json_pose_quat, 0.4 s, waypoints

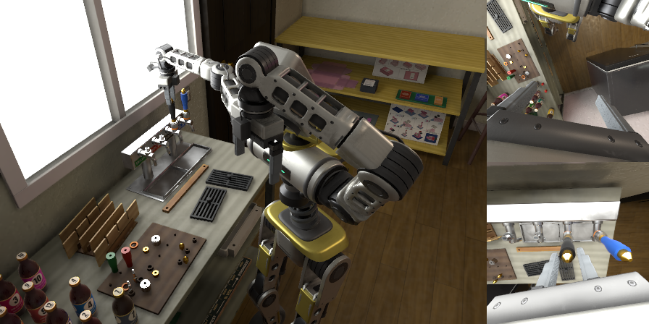R 69 -775 343, 0 0 -100, -75 -66 0, 34. L 280 136 643, 0 0 -100, 0 100 0, 110. Base. Camera 665 661 1124, -45 -67 -59, -82 57 -1
{"right": {"position": [0.069, -0.775, 0.343], "rotation": [0.000, -0.912, 0.410, -0.002], "gripper": 0.034}, "left": {"position": [0.280, 0.136, 0.643], "rotation": [0.000, 0.000, -1.000, 0.000], "gripper": 0.110}, "base": [0.000, 0.000, 0.000]}

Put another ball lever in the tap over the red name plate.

{"right": {"position": [0.069, -0.775, 0.352], "rotation": [-0.001, -0.912, 0.411, -0.003]}}
